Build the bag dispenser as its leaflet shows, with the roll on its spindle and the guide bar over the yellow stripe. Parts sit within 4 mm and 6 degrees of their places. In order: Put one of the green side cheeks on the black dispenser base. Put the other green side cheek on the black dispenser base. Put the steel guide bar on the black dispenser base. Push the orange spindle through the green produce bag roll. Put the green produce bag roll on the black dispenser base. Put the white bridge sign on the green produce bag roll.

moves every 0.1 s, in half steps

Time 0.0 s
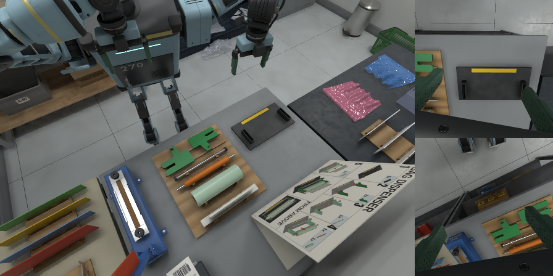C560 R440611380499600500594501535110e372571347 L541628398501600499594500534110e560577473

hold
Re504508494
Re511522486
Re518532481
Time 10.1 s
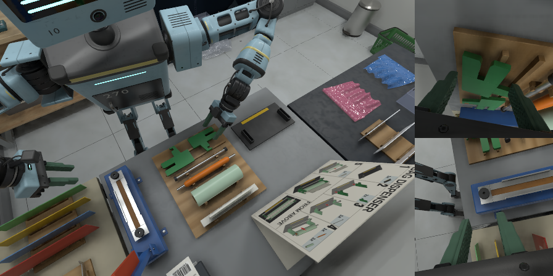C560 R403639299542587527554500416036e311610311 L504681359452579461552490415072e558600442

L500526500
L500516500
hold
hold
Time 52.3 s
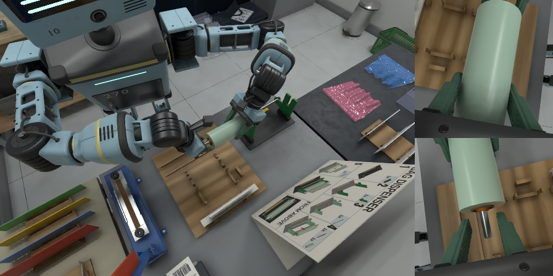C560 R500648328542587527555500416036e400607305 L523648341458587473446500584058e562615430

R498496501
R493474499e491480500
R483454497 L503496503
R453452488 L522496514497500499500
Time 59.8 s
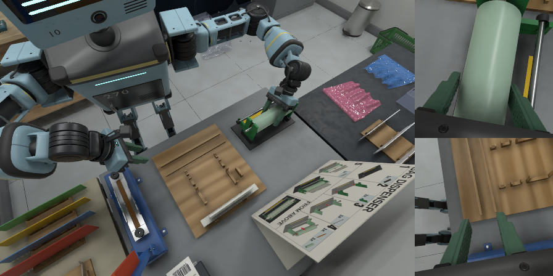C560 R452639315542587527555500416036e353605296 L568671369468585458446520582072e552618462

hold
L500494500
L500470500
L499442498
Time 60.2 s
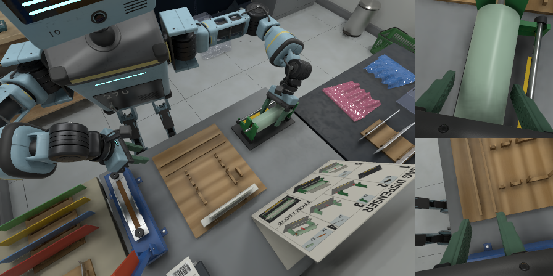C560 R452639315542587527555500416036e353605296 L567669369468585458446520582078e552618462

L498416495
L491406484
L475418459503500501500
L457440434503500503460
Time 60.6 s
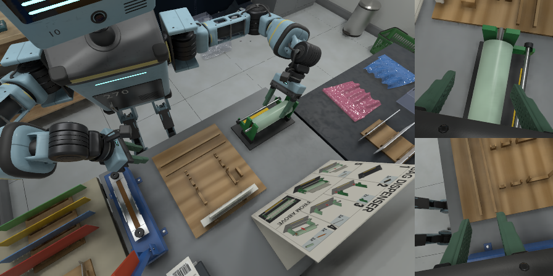C560 R452639315542587527555500416036e353605296 L566652367469585458446520582078e554617459

L447468416504502505460
L445492411504502505460
L444502409506500504500
L442504410505500502500
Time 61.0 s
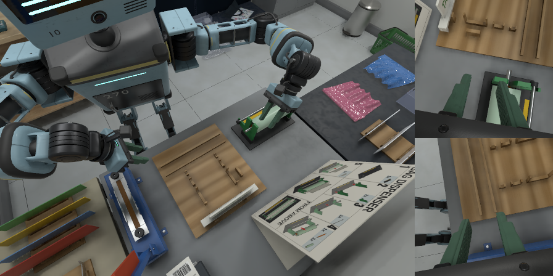C560 R452639315542587527555500416036e353605296 L553647346465586462446515583032e560617441

L442506410503500503500e516496412
L442508408504500505500
L443506407504500505500
L442510410506500504500
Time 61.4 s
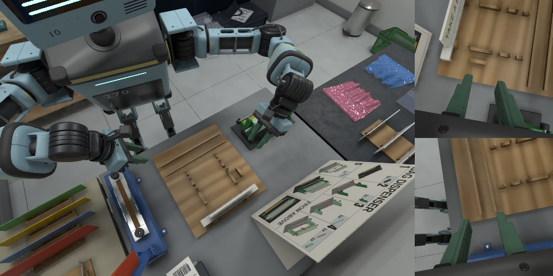C560 R452639315542587527555500416036e353605296 L541648326463586466446510584032e563616421

L442512410505500502500
L445514411503500503500
L445514411503500503500
L445516411505500502500e470496402
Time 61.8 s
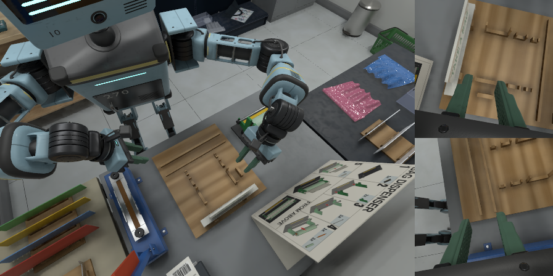C560 R452639315542587527555500416036e353605296 L529651307460587469446505584032e559617399

L442518410505500502500e462496405
L443518411503498503500e458500409
L446520412503498503500
L450518417
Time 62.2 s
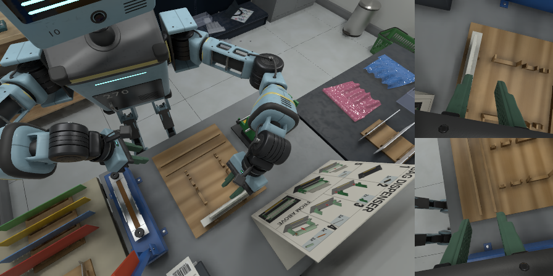C560 R452640315542587527555500416036e353605296 L517655287458587473446500584032e550617378

L459512433
L473510455
L488506479
L498502495
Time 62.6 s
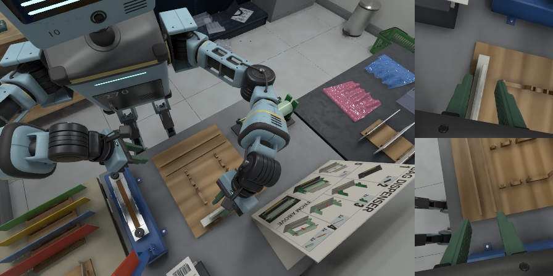C560 R451639314542587527555500416036e353605296 L511657277458587473446500584032e542617368

hold
hold
hold
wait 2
L501500497
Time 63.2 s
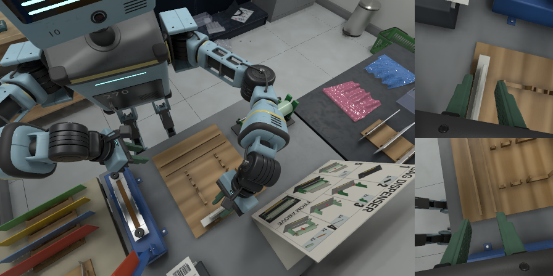C560 R452639315542587527555500416036e353605296 L511657277459587473445500584032e543617368

hold
hold
hold
L501524502
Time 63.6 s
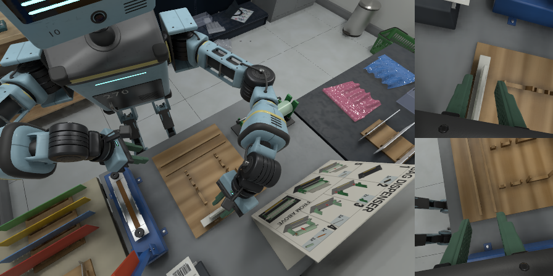C560 R452639315542587527555500416036e353605296 L511657276459587473445500584032e542617368

L502550504501502502500
L502562504
L500556500
L498546501
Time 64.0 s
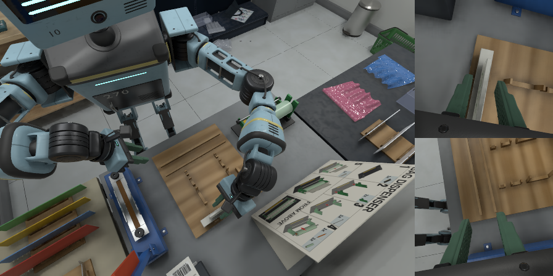C560 R452639315542587527555500416036e353605296 L511669277458587473446500584032e543623368

L498534501
L500518500
hold
hold
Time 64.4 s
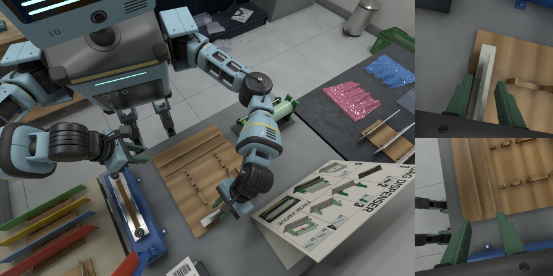C560 R452639315542587527555500416036e353605296 L511673277458587473446500584032e542625368

L500498500500500500468
hold
L500500500
hold
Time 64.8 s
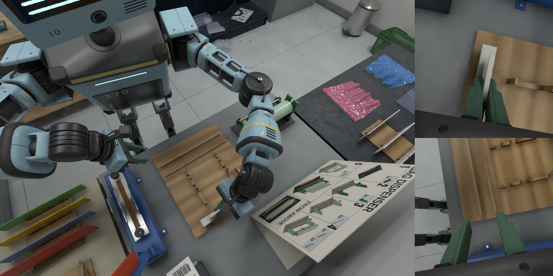C560 R452639315542587527555500416036e353605296 L511673277458587473446500584006e542625368

hold
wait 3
L500474500
L500444500
L503414503
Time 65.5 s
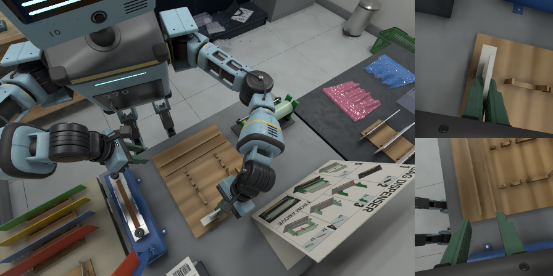C560 R452639314542587527555500416036e353605296 L511668277458586473446500584005e543623368

L505402511
L513402525e515448519
L523410542
L537428563
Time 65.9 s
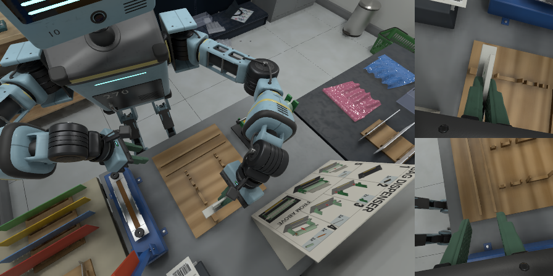C560 R451639314542587527555500416036e353605296 L514647282458586473446500584005e546613373

L543448577
L547464586
L550474592
L552484593502500499500
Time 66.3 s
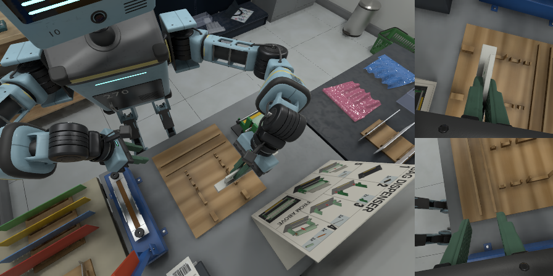C560 R452639315542587527555500416036e353605296 L523638300458586473446500584005e556611389

L552490593
L550494594
L551498595
L552500593
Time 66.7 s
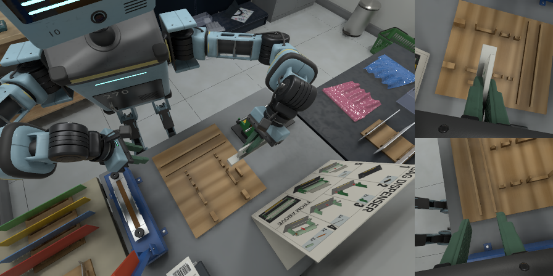C560 R452639315542587527555500416036e353605296 L534637320458587473446500584005e561613409

L552500593503500501500
L552500593
L550500594
L550500594
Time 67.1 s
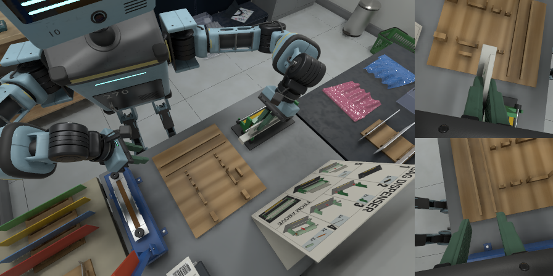C560 R452639315542587527555500416036e353605296 L545637341458587473445500584005e562614428

L550498592
L546500584
L541504574
L530512552500500500500
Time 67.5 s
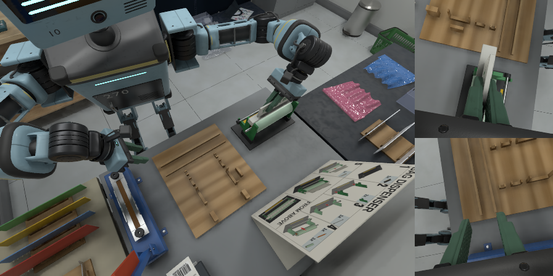C560 R452639315542587527555500416036e353605296 L555637359458587473446499584005e560615444

L519520533
L508518514
hold
L500500500
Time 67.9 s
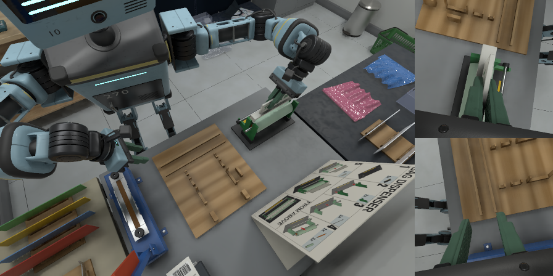C560 R452639315542587527555500416036e353605296 L557641363458587473446499584005e558616448

hold
hold
L498504501
L498508501500498500500
L500510500
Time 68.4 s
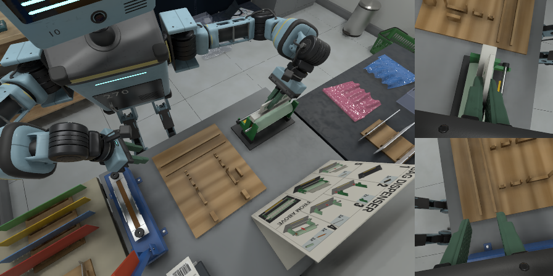C560 R452639315542587527555500416036e353605296 L557641363458587473445499584005e558616449

L500510500
L500510500
L501510502
L501510502
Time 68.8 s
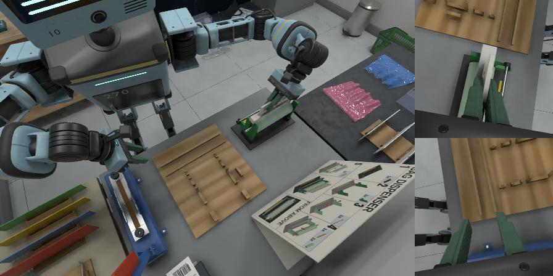C560 R452639315542587527555500416036e353605296 L557644364458587473445499583005e558616450

L500512500
L500512500
L500512500
L500510500
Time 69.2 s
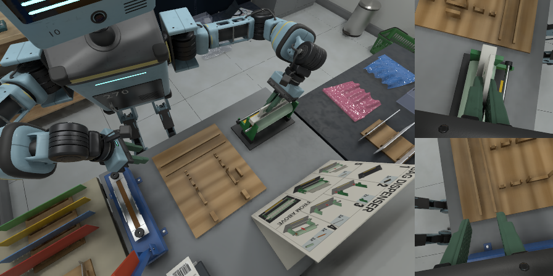C560 R452639315542587527555500416036e353605296 L557646364458587473445500584005e558616450

L498510501
L498510501
L500512500
L500508500
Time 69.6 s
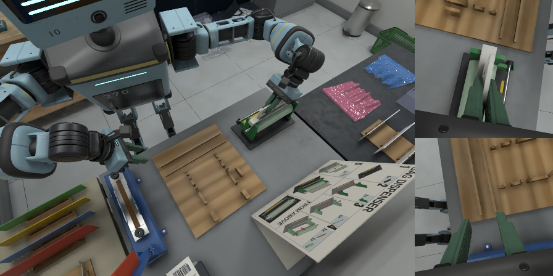C560 R452639315542587527555500416036e353605296 L557649363458587473445500584005e558616451

L500500500
hold
hold
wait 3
L500500500500500500534
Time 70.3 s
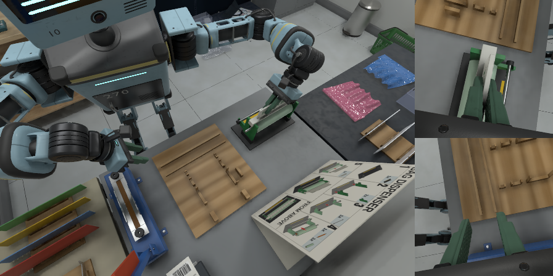C560 R452639315542587527555500416036e353605296 L557649363458587473445500584005e558616451

hold
hold
hold
hold
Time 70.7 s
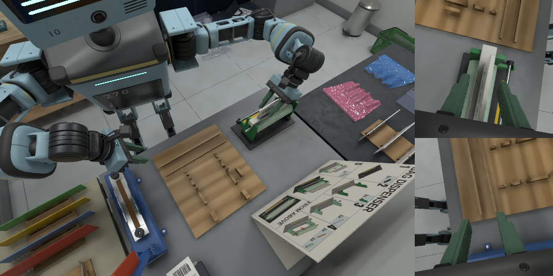C560 R452639315542587527555500416036e353605296 L557649363458587473445500584039e558616451

L500484500
L500458500
L499430507
L498412516500500500530
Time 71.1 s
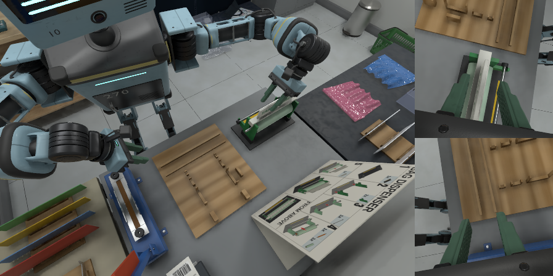C560 R452639315542587527555500416036e353605296 L557638365458587473445500583039e558616449

L496412535
L492424556
L491444563
L492460552
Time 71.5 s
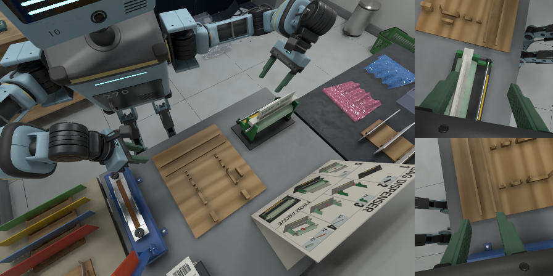C560 R452639315542587527555500416036e353605296 L555623376458587472445500583069e557615453

L496478530
L499492512
hold
hold
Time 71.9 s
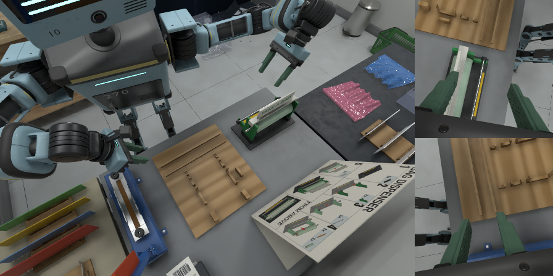C560 R452639315542587527555500416036e353605296 L555621378458587473445500583069e556615455

hold
hold
L500500500
hold
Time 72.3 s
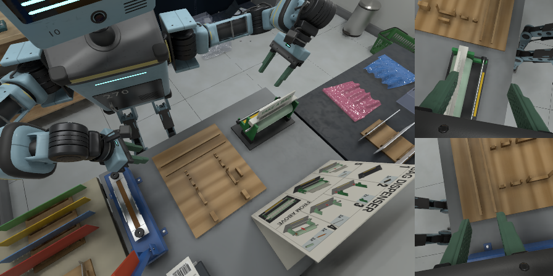C560 R452639315542587527555500416036e353605296 L555621378458587473445500583069e556615455

hold
hold
hold
hold
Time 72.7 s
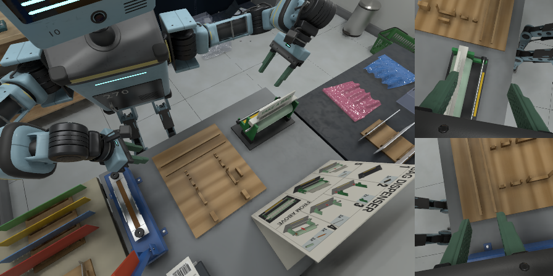C560 R452639315542587527555500416036e353605296 L555621378458587473445500583069e556615455

done
